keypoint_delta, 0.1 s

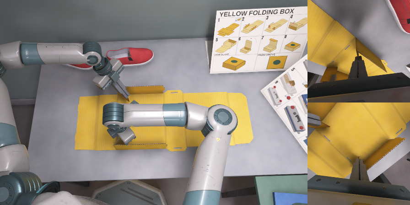R -145 1009 257, 1 100 -2, 64 -2 -77, 2. L -151 1001 447, 37 90 -23, 59 -3 81, 2. Base. Camera 1080, -3 93 38, 100 3 0

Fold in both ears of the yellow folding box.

R476502514497500489502500512 L501503502455503454449502476 B500500500
